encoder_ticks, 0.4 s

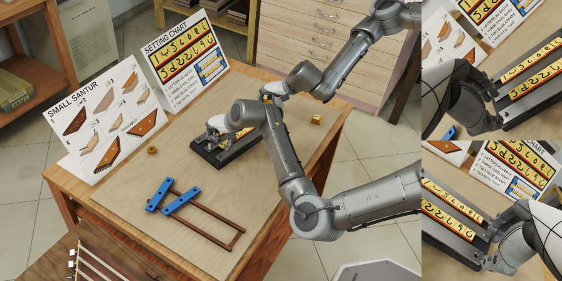R joints 67 37 -94 99 30 -72 108, 675 -84 928, 0 0 -100, 98 -21 0, 32, tips 15 27 134, 26 74 135, 7 74 135, -11 43 70. L joints 35 21 -35 88 19 -70 32, 725 138 928, 0 0 -100, -98 21 0, 32, tips 15 -26 134, 26 -75 135, 7 -75 135, -11 -44 69. Torso joints 856. Base. Camera 222 919 1843, 41 -59 -70, -82 -57 0
2816,2466,974,3170,2391,1230,3278,32,15,27,134,26,74,135,7,74,135,-11,43,70,2448,2289,1653,3044,2262,1247,2407,32,15,-26,134,26,-75,135,7,-75,135,-11,-44,69,856,0,0,2048

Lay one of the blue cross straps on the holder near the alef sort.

2817,2466,974,3171,2392,1229,3277,31,15,27,134,26,74,136,7,74,135,-11,43,71,2448,2289,1653,3045,2262,1245,2407,32,14,-27,133,26,-75,135,7,-75,135,-11,-44,71,857,0,0,2048
